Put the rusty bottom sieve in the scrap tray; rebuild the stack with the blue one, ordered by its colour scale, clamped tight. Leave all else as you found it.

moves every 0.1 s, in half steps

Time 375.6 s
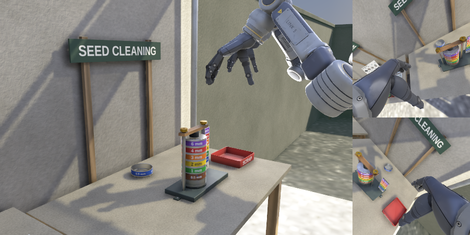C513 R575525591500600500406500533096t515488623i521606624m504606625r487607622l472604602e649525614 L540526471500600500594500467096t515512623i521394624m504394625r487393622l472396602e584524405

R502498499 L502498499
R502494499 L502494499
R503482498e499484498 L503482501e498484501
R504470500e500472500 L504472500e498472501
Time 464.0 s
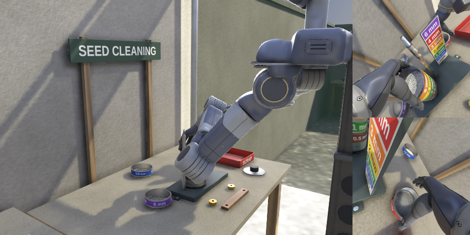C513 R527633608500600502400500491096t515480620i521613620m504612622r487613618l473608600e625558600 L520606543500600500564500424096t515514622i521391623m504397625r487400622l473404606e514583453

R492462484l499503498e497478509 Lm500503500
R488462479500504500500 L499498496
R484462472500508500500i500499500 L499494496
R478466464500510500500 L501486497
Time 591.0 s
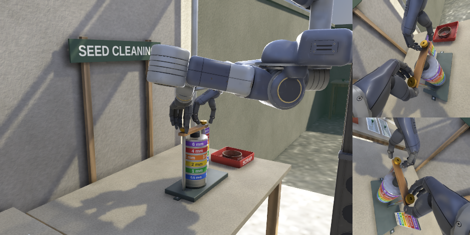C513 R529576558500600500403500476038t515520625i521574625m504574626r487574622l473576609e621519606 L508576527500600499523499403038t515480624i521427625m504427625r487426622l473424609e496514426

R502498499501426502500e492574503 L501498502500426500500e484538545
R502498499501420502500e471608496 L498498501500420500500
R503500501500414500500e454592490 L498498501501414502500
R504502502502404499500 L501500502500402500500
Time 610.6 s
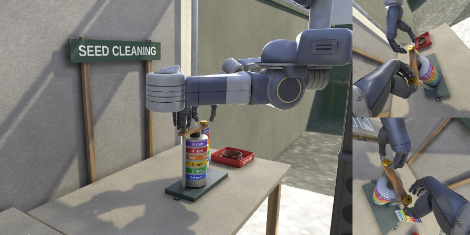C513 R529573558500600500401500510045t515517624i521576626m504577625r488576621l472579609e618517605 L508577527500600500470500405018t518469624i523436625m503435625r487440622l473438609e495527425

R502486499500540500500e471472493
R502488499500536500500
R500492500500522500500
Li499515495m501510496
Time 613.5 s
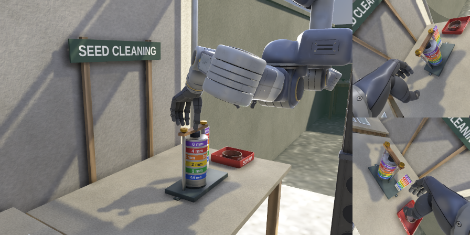C513 R575562571500600500401500517045t515517624i521576626m504577625r488577621l472579609e671534591 L512562484500600501545501411052t515487624i521421626m504420625r487420622l472417609e528515382

L504498471497486499500
L502500492
hold
L500500500500500500500
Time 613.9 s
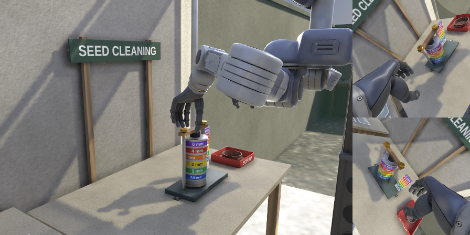C513 R574562571500600500401500517045t515517624i521576626m504577625r488577621l472579609e671534591 L512562481500600500550500414052t515487624i521421626m504420625r487420622l472417609e532515380

hold
hold
L503498498
R502498496
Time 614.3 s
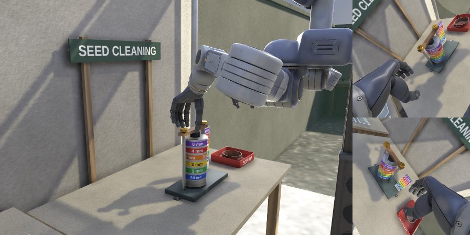C513 R574562571500600500401500517045t515517624i521576626m504577625r488577621l472579609e671534591 L512562480500600500551500414052t515487624i521421626m504420625r487420622l472417609e532515379

hold
hold
hold
hold
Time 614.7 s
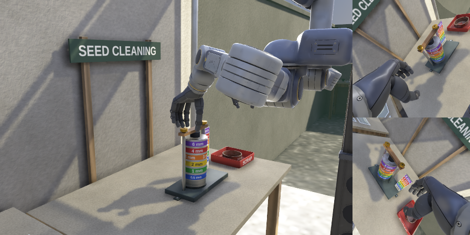C513 R574562571500600500401500517045t515517624i521576626m504577625r488577621l472579609e671534591 L512562480500600500550500414052t515487624i521421626m504420625r487420622l472417609e532515379

hold
hold
hold
hold
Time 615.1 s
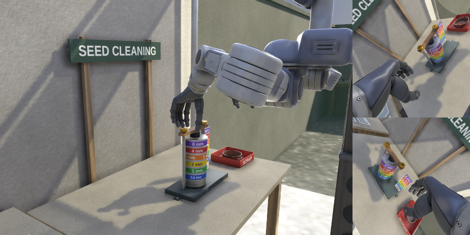C513 R574562571500600500401500517045t515517624i521576626m504577625r488577621l472579609e671534591 L512562480500600500550500414052t515487624i521421626m504420625r487420622l472417609e532515379

done
